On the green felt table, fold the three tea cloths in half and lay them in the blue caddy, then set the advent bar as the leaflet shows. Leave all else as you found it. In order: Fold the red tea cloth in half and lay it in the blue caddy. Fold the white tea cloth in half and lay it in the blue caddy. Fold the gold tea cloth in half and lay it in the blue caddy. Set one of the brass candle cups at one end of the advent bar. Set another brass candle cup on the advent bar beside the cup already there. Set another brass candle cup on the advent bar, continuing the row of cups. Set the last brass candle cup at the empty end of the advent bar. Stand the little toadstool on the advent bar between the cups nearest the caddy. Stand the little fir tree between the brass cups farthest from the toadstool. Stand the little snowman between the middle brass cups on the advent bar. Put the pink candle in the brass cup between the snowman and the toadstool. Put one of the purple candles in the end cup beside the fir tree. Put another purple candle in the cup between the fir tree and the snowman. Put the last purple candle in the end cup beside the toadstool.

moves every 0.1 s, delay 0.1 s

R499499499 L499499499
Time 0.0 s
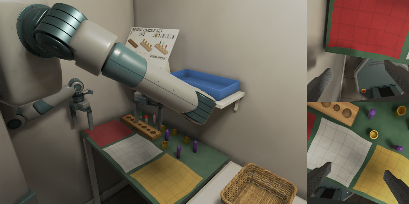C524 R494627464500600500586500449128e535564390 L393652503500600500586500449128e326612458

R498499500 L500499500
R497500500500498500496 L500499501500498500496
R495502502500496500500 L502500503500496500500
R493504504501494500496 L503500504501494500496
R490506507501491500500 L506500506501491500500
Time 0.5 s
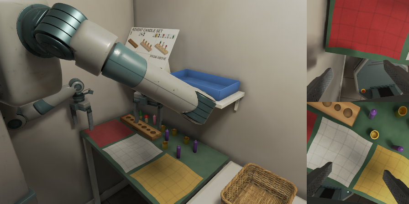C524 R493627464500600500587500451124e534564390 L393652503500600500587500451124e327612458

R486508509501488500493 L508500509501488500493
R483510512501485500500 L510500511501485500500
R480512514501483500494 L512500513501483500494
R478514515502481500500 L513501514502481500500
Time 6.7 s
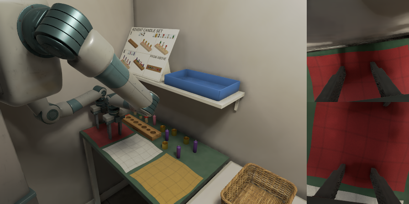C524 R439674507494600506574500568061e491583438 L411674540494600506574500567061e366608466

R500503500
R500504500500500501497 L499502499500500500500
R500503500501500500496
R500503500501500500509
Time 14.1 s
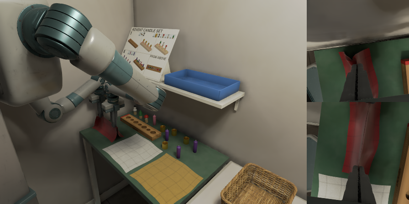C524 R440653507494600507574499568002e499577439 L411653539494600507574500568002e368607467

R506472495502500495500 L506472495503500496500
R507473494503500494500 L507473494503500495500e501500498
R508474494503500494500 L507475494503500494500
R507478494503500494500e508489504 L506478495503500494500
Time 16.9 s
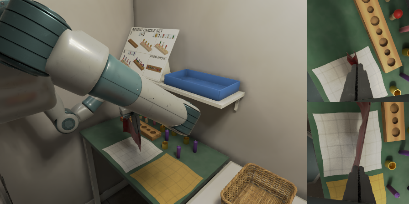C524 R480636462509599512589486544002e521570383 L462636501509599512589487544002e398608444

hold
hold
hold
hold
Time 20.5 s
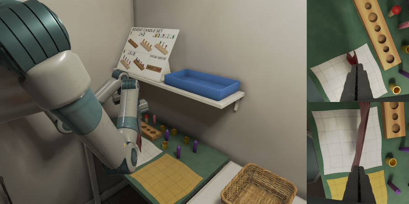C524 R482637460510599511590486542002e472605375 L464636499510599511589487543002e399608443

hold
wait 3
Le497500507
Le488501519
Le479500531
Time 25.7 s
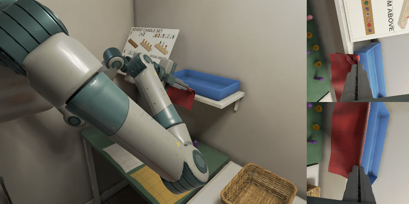C524 R536566443567547558535412530002e519585343 L508566476567546558535411530002e412601449

R515456499 L512457497501498499500e540475501
R514457499501499499500 L511457498e539473501
R512459499500499499500 L510459498e537472503
R511461500 L509461499500499500500e533471510
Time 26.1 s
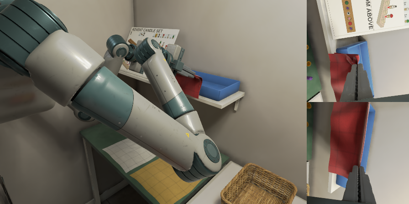C524 R542552442567544560533410529002e526577345 L513552474567544560533410529002e425593449

R509465500 L508465500e528472514
R508468501 L507468501e524473518
R506472501 L505473502e520476515
R504475501 L503476502e517480510
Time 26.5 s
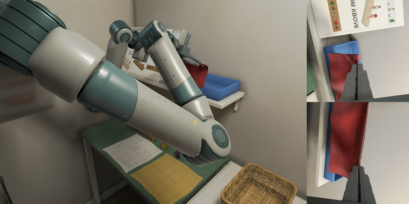C524 R546540442566544560533410529002e531569350 L517540474567544560533410529002e435584452

R503480501500500500500 L502480501e513485505
R502484501 L501483501e511488503
R501488500 L501488501e507492502
R500491500 L500491501e505494501
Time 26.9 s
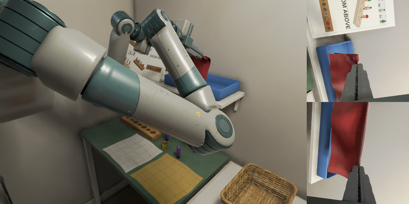C524 R548533443566544561533410529002e534565353 L519533474566544560533410529002e440578454

Le502497501
hold
hold
hold
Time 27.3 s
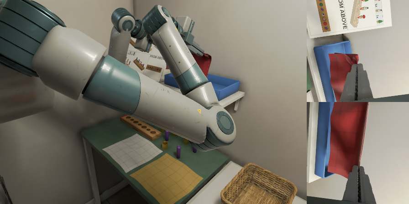C524 R548531443566544561533410529002e535563354 L519531474567544560533410529002e442576455

hold
hold
hold
hold
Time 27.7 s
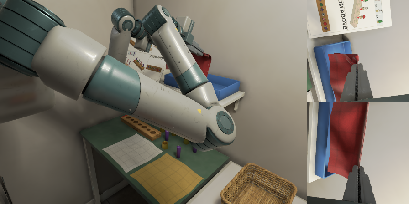C524 R548531443566544561533410529002e535563355 L519531474567544560533410529002e442576455

R499499500
R500499501 L499499501
R501499502 L501499502500499500500
R504499504 L504499505
R508498507499500500500 L507499507499499500500
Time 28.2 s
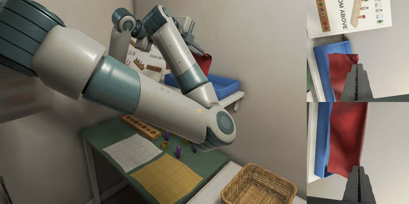C524 R549531443566544561533410529002e535563354 L520531475566544561533410530002e442576455

R512498510498500501500 L511499510499500501500
R515498513 L515500513498500502500
R518499515498500502500 L518500515498500502500e507489506
R521500517497500502500 L521500517497499502500e509487507
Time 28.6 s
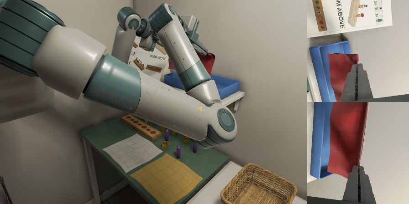C524 R553531446566546560534411531002e536562355 L524531478565546560534411531002e443575455

R522499518497499503500 L522500518497499503500
R522500519497499503500 L522500519496500503500
R522500519497500503500 L522500519496500503500
R522500519496500504500 L522500518496500503500e510481507
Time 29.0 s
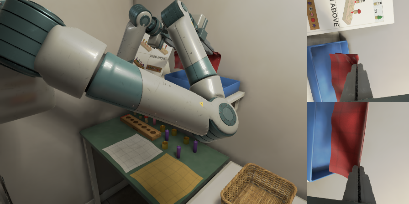C524 R561532452563551559537414534002e537559358 L532532484563551559537414535002e446570457

R522502519496500504500 L522502519496500504500e509478515
R523504519495500505500 L523504520496501505500e508475521
R523507519495500505500 L523507520495501505500e507476520
R523508519494500505500 L522508519494501506500e507475520
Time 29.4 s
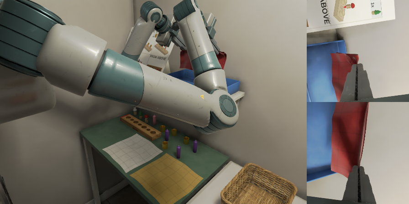C524 R570533458560557556542418539002e538555362 L541533490560557556542418539002e450563460

R521510518494500505500 L521510518494500506500e506474520
R519512517494500506500 L519512518494500505500e506476517
R517513516495500505500 L516514517494500505500
R514515515496500505500 L514516515495500505500
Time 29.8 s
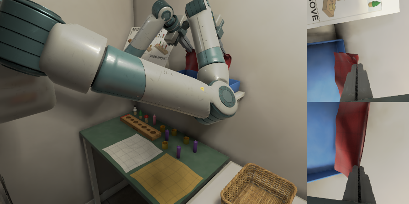C524 R578537465556565552547424544002e539551367 L549537496556564552547424544002e452555466

R512517512496500504500 L511517512496500504500
R510518510496501503500 L509519510496500503500
R507518507497500502500 L506519507497500503500
R504516506498500502500 L504516506
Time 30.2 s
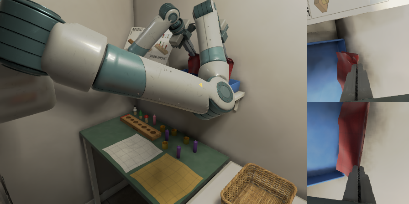C524 R582543469553570548551428547002e538549371 L553543500552570549551428548002e453552467

R502512503 L502512504499500502500
R500507502499500501500 L500508503499500501500
R499503501
hold
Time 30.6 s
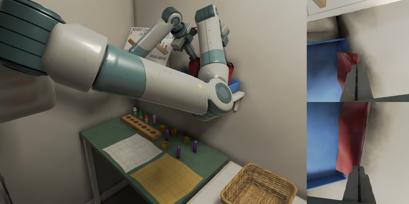C524 R584547470551571548552430549002e538550371 L555547501551572548552430549002e453552467

hold
L498499500
hold
hold
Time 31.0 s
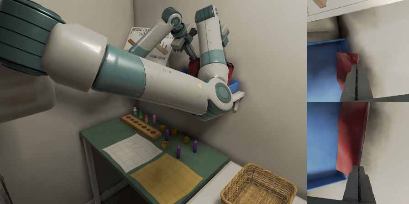C524 R584548470551572547552430549002e537550371 L555548502551572548552430549002e453552467

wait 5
R498499500 L498500500
R498501499 L498501500
R498503499499501501500 L498504499499500501500
R498506499 L497506499
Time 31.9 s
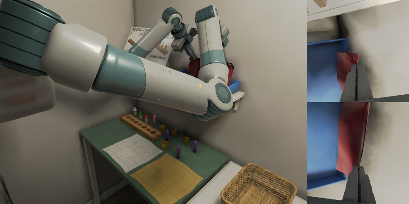C524 R584548470551572547552430549002e537550371 L555548502551572548552430549002e453552467

R497508498498501502500 L497508498498501502500
R496511497498500502500 L496510497498501502500
R494512496497500503500 L495512496497501502500e498501505
R493513495497500503500 L493513494497500503500e496501507
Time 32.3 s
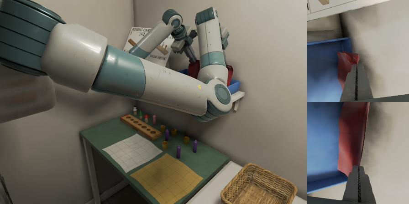C524 R583551469550574546554432550002e537551371 L554551501550574546554433550002e453553466

R491513493497500503500 L491513493497500503500e496501508
R489513491496500503500 L489512491496500504500e495501507
R487512489496500504500 L487512489496500504500
R486512488496500504500 L486512488496500504500
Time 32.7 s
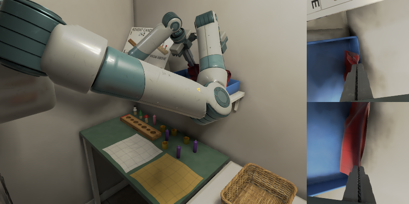C524 R581556467547577543557436552002e537553370 L552556499547577543557436552002e452554469

R486511488496500504500 L486512488496500504500
R486511488496500504500 L485512488496500504500
R486512488496500504500e496508499 L486512488496500504500
R486512488496500504500 L486512488496500504500
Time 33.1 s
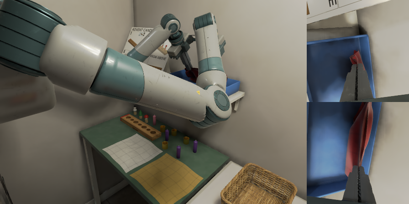C524 R577560463543581540560441555002e536555369 L548560495543581540560441555002e450556468

R486512489496500504500 L487511489497500503500
R487511489497500503500 L487512489497500503500
R487512489497500503500 L487512489497500504500
R487512489496500503500 L487512489496500504500
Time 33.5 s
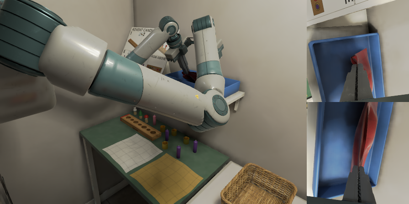C524 R573564460540584537562446557002e535557368 L544565491540584537562446557002e449560466

R487511489496500504500 L487511489496500504500
R488511490496500504500e502500494 L487512490496500503500
R488511491497500504500e504498491 L488511491497500503500
R489509492497500503500e506495490 L489509492497500503500
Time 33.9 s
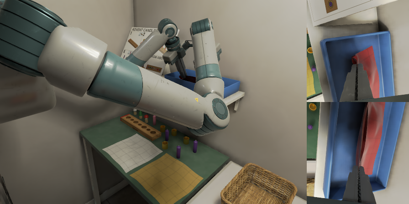C524 R569569456536587533564451559002e535559366 L540569488536587533564451559002e448562465

R491507493e505495492 L491507493
R492505494498500502500e505494493 L492505494498500502500
R494503496e505494494 L494504496e498500505
R495502497e505493495 L495502497499500501500e498498508
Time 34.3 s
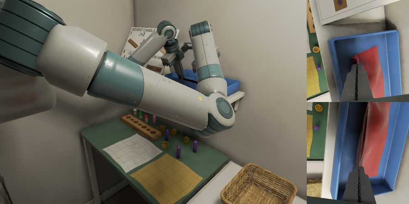C524 R566572454534589531566454560002e536558362 L538572485534589531565454560002e448564464

Re504494497 Le498497508
hold
hold
hold
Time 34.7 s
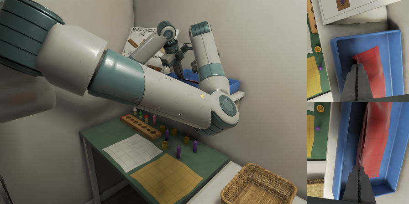C524 R566572453533589531566455560002e538556361 L537572485533589531566455560002e447564466

R498499500500500500510 L498499500500500500510
R498499500500500500505 L498499500500500500505
hold
R498499500500500500506 L498499500500500500508
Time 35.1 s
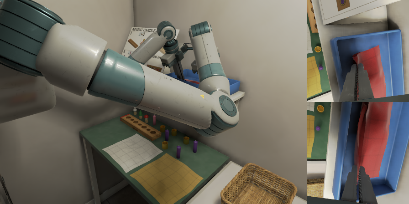C524 R566572453533589531566455560004e538556360 L537572485533589531566455560004e447564466

R498499500500500500512 L498499500500500500512
hold
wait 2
R498497499 L498497499
R497493498500500499500e503495500 L497493498500500499500
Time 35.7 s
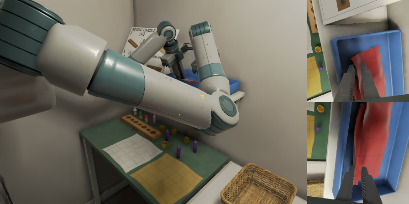C524 R566572453533589531566455560016e538556360 L537572485533589531566455560016e447564466

R496488497e506491497 L495488497501500499500
R494485496501500498500e508487495 L494485496501500498500
R494483496502500498500e508486494 L494483496502500498500
R494482496502500497500e508486493 L494482496502500497500e499492513
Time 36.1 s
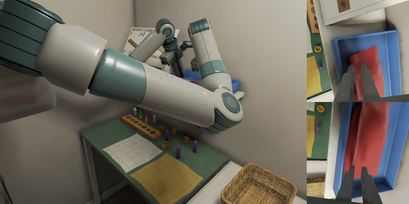C524 R565569453535589531565453560016e539554359 L536569484535588531565453560016e447564466

R494482496503500497500e508486492 L494482496503500497500e495487525
R493481496503500497500e509485490 L493482496503500497500e493485531
R493481496504500496500e507487490 L493482496504500496500e493484531
R492480495504500496500 L493480495504500496500e493484528
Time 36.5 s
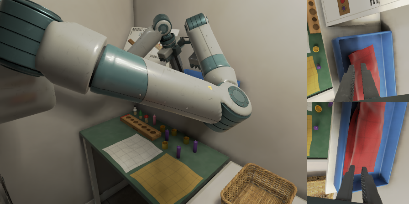C524 R563563451538586534564449558016e542549356 L535563483537586534563449558016e446561472

R493480494505500495500 L493480494504500495500e494484525
R494481495504500496500 L493482495504500496500e495486520
R495485496504500496500 L494486497503500496500e496489516
R496490498 L496491498
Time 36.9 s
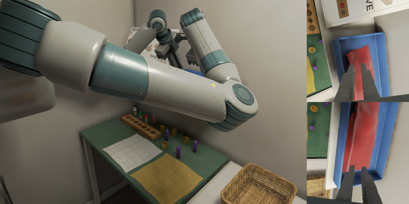C524 R562558450542583538561444556016e544547353 L533558481542582538561443556016e444556480

hold
hold
hold
R497498499501500499500 L497498499501500499500
R495498498502500497503 L495498498503500497503
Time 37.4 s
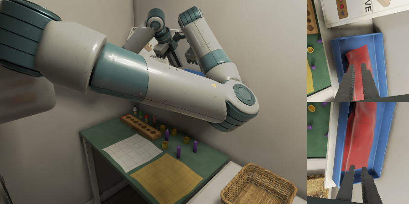C524 R561556449544581539560441554016e544546352 L532556481543581539560441555016e443554483

R492498496505499495500 L491498496505500495500
R489498494508499492500 L487498494508500492500
R485498491511500489500 L483498493511500489500
R482498489512500487503 L479498492513500487504
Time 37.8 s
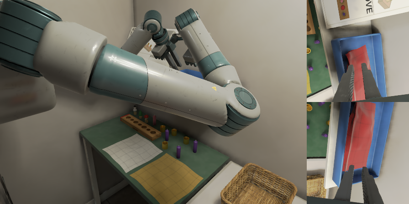C524 R560556448547577543557436552019e543548349 L531556480547577543557436552019e441557483

R480499489512500487500 L477499492513500487500e475521510
R478500490512499488503 L475502493512500488503e474520511
R478503491509499491500 L475504494509500491500e476517510
R478506493507500494503 L475507496506500494503
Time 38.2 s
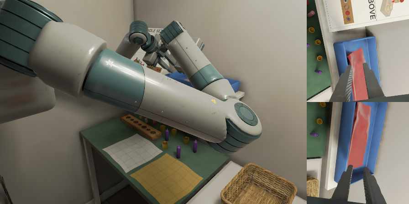C524 R554555445558563553546422542025e541555341 L524555477558562553546422542026e434564486

R479510494503500496500 L475511498
R479516495501500498503 L475517499501500499503
R478523497 L475524501e475528496
R477530499500500501504 L474530503499500500504e470534491
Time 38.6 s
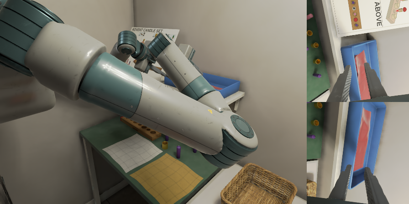C524 R547559443561556556541417538031e538560337 L516559476561556556541417537032e427570488

R477536500499500501500 L474536504499500501500e465542484
R477541502499500502503 L473541507498500501503e460540485
R478545503498500502500 L474545508498499502500e458534490
R480547505498500502503 L475546509498499502500e457526497
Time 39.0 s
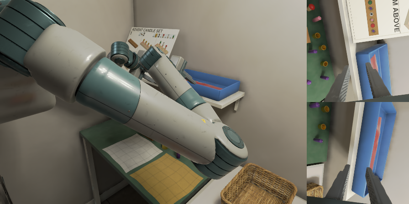C524 R540570443560557556542418539038e534567337 L508570478561557555542418538039e416582485

R482543505497500502500 L479542510498500503500e462519501
R485538505497500502500 L482537509498500503503e467514502
R489527504498500502500 L487527507498500502500e477509502
R493518503 L491518504
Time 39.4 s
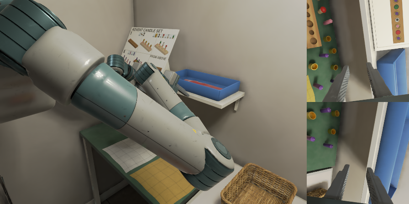C524 R535585444559560554544420541041e528575336 L501585481559560554545420540042e402590485

R495509501499500501500 L495509502
hold
hold
hold
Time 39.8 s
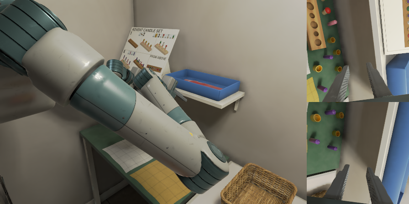C524 R533590445558561553545421542041e526577337 L499590482558561554545421541042e398592485

R499499500
L499499499e500510485
Le499520468
Le499527454
L499499499500500500500e500527448
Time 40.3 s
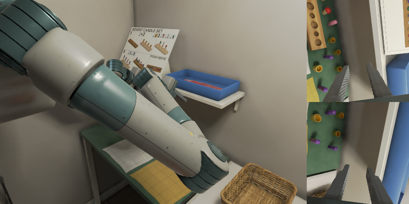C524 R533590445558562553545421542041e526577337 L499590482558561553545421542042e398594481

Le501525444
Le503523442
Le505520440
Le507516439
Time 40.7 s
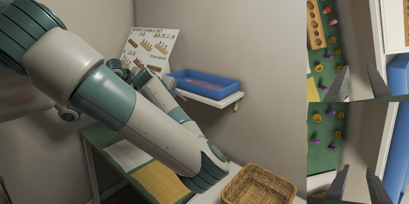C524 R533590445558562553545421542041e526577337 L500590482558562553546421542042e398603463

L498499500e508512439
Le507507455
hold
hold
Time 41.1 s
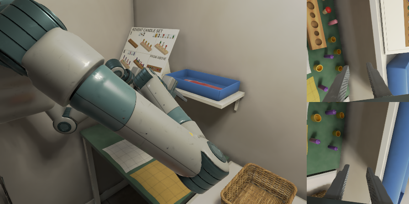C524 R533590445558562553545421542041e527577337 L499590482558562553546421542042e399607444

hold
hold
L498499500
hold
R497500500 L497500500
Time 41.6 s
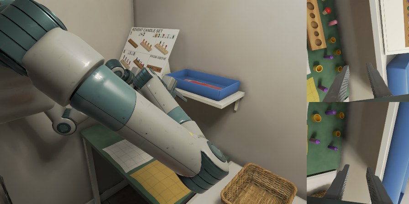C524 R533590445558562553545421542041e527577337 L499590482558561553545421541042e400608442

R495502501499500501500 L495502501499500501500
R490506502497500503500 L490506502497500503500
R485510504495500505500 L484511504495500505500
R478516506493500508500 L477517505492500508500
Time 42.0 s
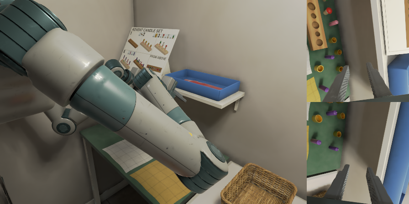C524 R532591445557563553546422543041e526577338 L498591482557563553546422542042e399608442

R472522508491500510500 L471523506490500510500
R466528509488500512500 L465529508488500512500
R461534510486500514500 L460534508487500514500e489502509
R458539510485500515500 L457539508486500515500e487502510
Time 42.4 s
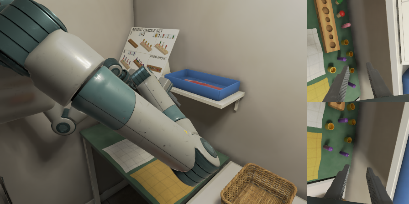C524 R525598448550573546554432549041e524580346 L490598485550573546554432549042e397608443

R457542509485500515500 L456542508485500515500e486502510
R458543508486500515500 L458543508485500515500e485502508
R460544508487500514500 L460544507486500514500e486502507
R463544507487500514500 L463544506487499514500e486502506
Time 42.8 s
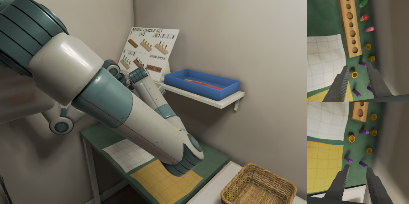C524 R511611452536587533564451559041e517585357 L477612488536587533564451559042e392609446

R466545506488500513500 L466545505488500513500e486503505
R469544505489500512500 L469545505489500512500e486502505
R472545503490500511500 L472546504490500511500e487502504
R475546502491500510500 L476546503491500510500e488502503
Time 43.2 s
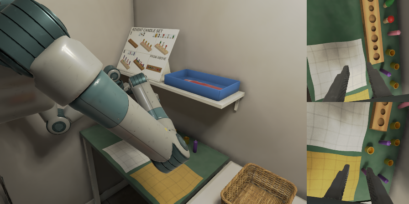C524 R500627454522596520571470564041e510589364 L465627490522595520570470564042e387610447

R478546501491499509500 L479546502491500509500e490501503
R481546500492499508500 L483546502492500508500
R484547498493500507500 L486547501493500507500
R486548497494500507500 L489548500494500507500
